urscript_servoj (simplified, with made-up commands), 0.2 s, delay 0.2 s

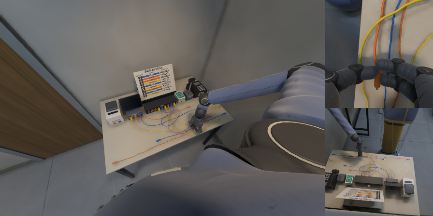R joints 69 73 -113 119 -56 -28 125, 433 -477 48, -1 -5 -100, 99 10 -2, 0, tips 0 -13 158, 15 4 159, -15 12 160. Torso joints 930. Base. Camera 123 -38 938, 57 -23 -79, -38 -92 0
servoj([1.1973, 1.2682, -1.9766, 2.0831, -0.9707, -0.4837, 2.1766])
rq_move(255)
set_thumb([0.000, -0.013, 0.158])
set_index([0.015, 0.004, 0.159])
set_middle([-0.015, 0.012, 0.160])
set_torso([0.930])
set_base([0.000, 0.000, 0.0000])

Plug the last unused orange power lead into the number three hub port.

servoj([1.2061, 1.2646, -1.9724, 2.0869, -0.9882, -0.4751, 2.1675])
set_thumb([0.000, -0.005, 0.153])
set_index([0.015, -0.002, 0.156])
set_middle([-0.015, 0.004, 0.156])
